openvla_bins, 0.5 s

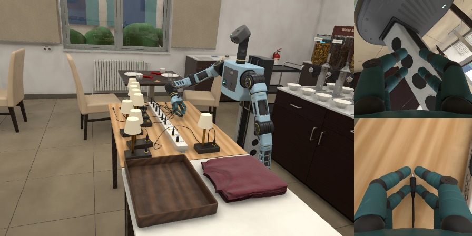R 32 -31 1806, 36 90 -24, -80 17 -58, 4, tips 18 -10 131, 19 10 131, -19 11 131, -19 -11 131. L 514 411 1808, -16 31 94, -75 -66 9, 17, tips 19 17 131, 19 -17 131, -19 -16 131, -19 17 131. Base. Camera 1465, 7 -93 -36

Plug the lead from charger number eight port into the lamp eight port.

134 130 116 126 133 129 9 128 128 128 128 128 128 128 128 128 128 129 128 128 128 128 128 128 128 40 128 128 128 128 128 128 128 128 128 128 128 128 128 128 128
